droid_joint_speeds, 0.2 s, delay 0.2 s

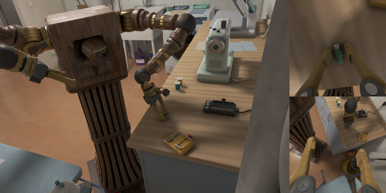R joints 143 49 35 116 -11 -49 90, 383 -135 303, -14 74 -66, 97 24 7, 100. L joints 94 36 53 119 56 75 139, 417 222 20, 27 28 -92, 72 -70 0, 33. Torso joints 473. Camera 1167 -104 641, -80 26 -53, 38 92 -12

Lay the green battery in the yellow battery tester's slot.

[0.00, 0.00, 0.00, 0.00, 0.00, 0.00, 0.00, 0.00, -0.01, 0.00, 0.00, 0.00, 0.00, -0.01, 0.00, 1.00, 0.000]
